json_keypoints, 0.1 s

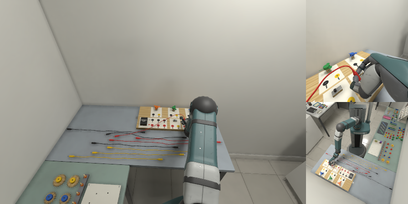R 634 -359 68, 77 12 -63, 15 -99 -1, 1, tips 18 35 106, 19 56 108, 6 45 63. Base. Camera 20 141 873, 72 -29 -63, -37 -93 0
{"arm": {"points": [541.9, -373.4, 143.6, 632.5, -348.5, 68.3, 635.7, -368.8, 68.2], "thumb": [17.9, 34.7, 105.9], "index": [18.7, 55.9, 107.6], "middle": [6.5, 44.7, 62.7]}, "base": [0.0, 0.0, 0.000]}

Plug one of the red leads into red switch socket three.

{"arm": {"points": [539.9, -375.3, 128.7, 630.6, -351.3, 53.1, 633.6, -371.1, 53.1], "thumb": [18.9, 42.7, 101.9], "index": [20.7, 47.9, 102.6], "middle": [6.5, 44.5, 63.3]}}
